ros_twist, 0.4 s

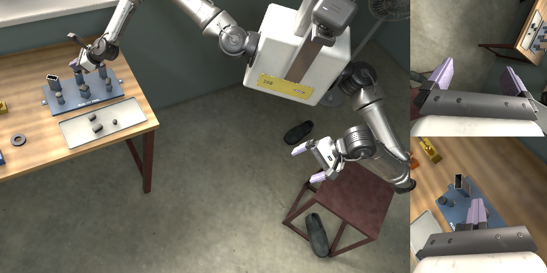R 151 -816 118, 16 -74 -65, -98 -21 -1, 0. L 427 82 318, 17 -54 -83, -51 -77 39, 94. Camera 968 -264 1175, -53 2 -85, -22 96 16

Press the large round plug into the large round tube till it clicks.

right_twist: {linear: {x: 0.019, y: 0.007, z: -0.045}, angular: {x: 0.07, y: -0.01, z: 0.05}}
right_gripper: {position: 0.000}
left_twist: {linear: {x: 0.004, y: -0.015, z: -0.007}, angular: {x: -0.01, y: 0.00, z: 0.00}}
left_gripper: {position: 0.094}
